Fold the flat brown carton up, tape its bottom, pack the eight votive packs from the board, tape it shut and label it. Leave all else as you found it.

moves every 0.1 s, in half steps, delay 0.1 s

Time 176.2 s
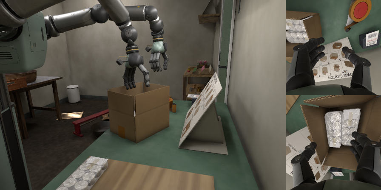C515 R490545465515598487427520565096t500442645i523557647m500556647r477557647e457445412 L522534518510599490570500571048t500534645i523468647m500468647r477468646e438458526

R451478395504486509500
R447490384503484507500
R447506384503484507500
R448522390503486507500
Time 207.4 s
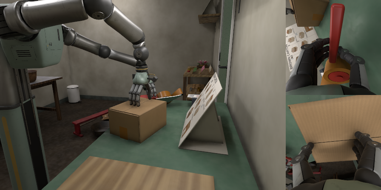C515 R494570482500600500441500419110t500435645i523563647m500563646r477563647e459465425 L509586557526556422483583554016t500518644i523484646m500484646r477484647e419513609

L503478496464474495500
L499468496465478501500
Ri500497501 L495452493464482509500
L494438491462484515500e468516510
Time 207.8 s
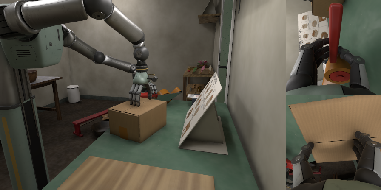C515 R494570482500600499441500419110t500435645i523563647m500563646r477563647e459465425 L510582558543535417476593527016t500518644i523484646m500484646r477485647e407523612

Rr500498501 L494430491462486517500e469514510
Rt500500499 L491428492464488519500
L492426490463490521500
Rt500501499i500497500 L490426488461490521500
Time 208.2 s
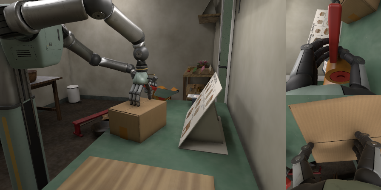C515 R494570482500600499441499419110t500435645i523563647m500563646r477563647e459465425 L509567556549517414461592496016t500518644i523483647m500484646r477486647e399527614

L490428488463490521500
Rt500501500 L490432490466490520500
L493458493479494512500
Rt500501501 L497486495493498503500
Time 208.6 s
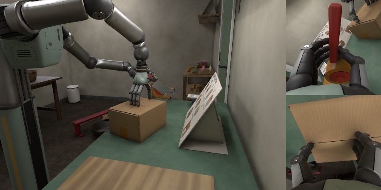C515 R494570482499600499441499419110t500435644i523563647m500563646r477563647e459465426 L507552555554502416447579468016t500518644i523484647m500484646r477486647e391532614

hold
Rr500498500
L498496498
hold
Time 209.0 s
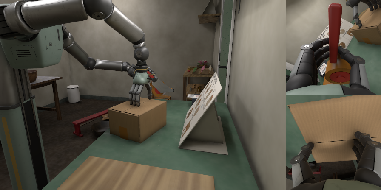C515 R494570482499600500441499419110t500435645i523563647m500563646r477563647e459465425 L507551555555500416446576465016t500518644i523484647m500484646r477486647e390533613

Ri500497501e500500500
Re497476514
Re494458521
R496510499e493460525
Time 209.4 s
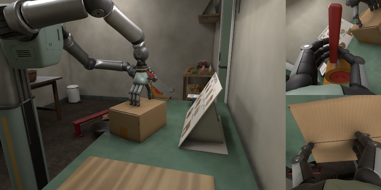C515 R494570482500600500441500419110t500436645i523563646m500564646r477563646e458462427 L507550555555500416446577465016t500518644i523484647m500484646r477486647e390533613

Re492464529
Rr500497501e490462533
Rt500500501e489464537
Rm500499501e489468539
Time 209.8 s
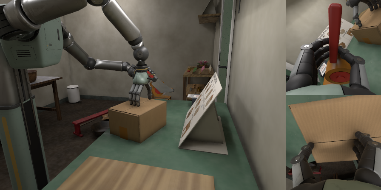C515 R494570482500600500441500419110t500436645i523564646m500564646r477564646e456452434 L507550555555500416446577465016t500518644i523484647m500484646r477486647e390533613

Rr500496502e490480529
Rt500499500
hold
Ri500496501m500499500
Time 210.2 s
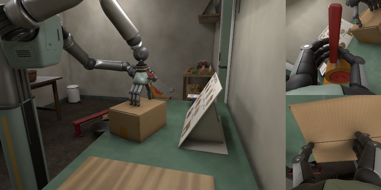C515 R494570482500600500441500419110t500436646i523563647m500564647r477564647e454446440 L507550555555500416446577465016t500518644i523484647m500484646r477486647e390533613

hold
Rm500499500r500496501
Le503492505
Rt500499499 Le504482513
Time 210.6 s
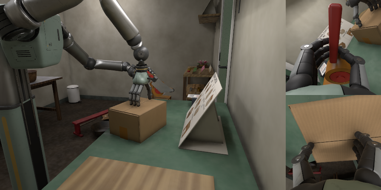C515 R494570482500600500441500419109t500436645i523563647m500563647r477563647e454446440 L507550555555500416446577465016t500518644i523484647m500484646r477486647e390533613

Ri500497501 Le505476517
Rr500496501 Le505476517
L482488486500502502500e494480519
Rt500499500 L446468453496506511500e468488520
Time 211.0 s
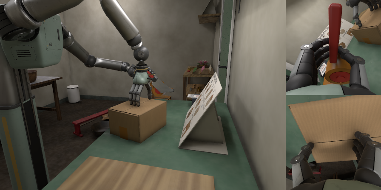C515 R494570482500600499441499419110t500436645i523563647m500563647r477564647e454446440 L507550554554500416446576465016t500518644i523484647m500484646r477486647e390529617

L417450423490510519500e451494521
Rr500495501 L407442413490512520500
L408442415490512520500
L406442415490512520500
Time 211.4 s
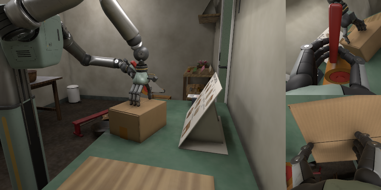C515 R494570482500600499441499419110t500435645i523563647m500563647r477563647e454446441 L490540539548502412433565465016t500518644i523484647m500484646r477486647e381526622

L406444415488512520500
L410444416488514520500
L411444414490514520500
Rr500495501 L413446410490514520500
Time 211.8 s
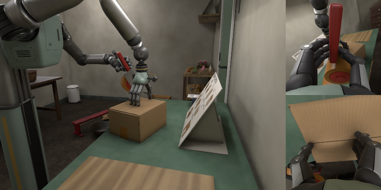C515 R494570482500600499441499419110t500435645i523563647m500563647r477563647e454446441 L469528520539502408420550467016t500518644i523484647m500484646r477485647e373525624

Rt500501501 L419454405490518522500
L430460397492522523500
L444468389493522523500e560544453
L456476379494518521500e572554434
